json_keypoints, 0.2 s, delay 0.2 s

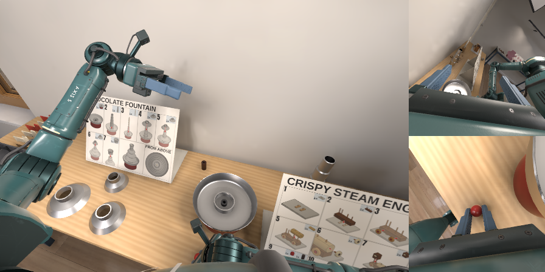R 273 90 798, 14 36 -92, 92 -38 -1, 24. L 491 199 1212, 3 -96 -27, -91 -14 39, 110. Base. Head 17 41. Camera 110 25 1432, 72 22 -66, 29 -96 0
{"right": {"points": [256.0, 47.4, 908.3, 252.5, 98.7, 797.7, 293.1, 82.0, 797.4]}, "left": {"points": [487.2, 314.8, 1244.1, 431.4, 190.4, 1237.1, 549.7, 208.2, 1186.2]}, "base": [0.0, 0.0, 0.000], "head": [0.299, 0.722]}

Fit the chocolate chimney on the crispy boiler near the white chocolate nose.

{"right": {"points": [264.5, 45.9, 976.8, 265.5, 95.0, 865.6, 300.2, 77.4, 865.0]}, "left": {"points": [490.9, 310.2, 1241.4, 454.7, 188.4, 1224.9, 535.9, 202.4, 1188.7]}, "base": [0.1, 0.1, 0.000], "head": [0.298, 0.722]}
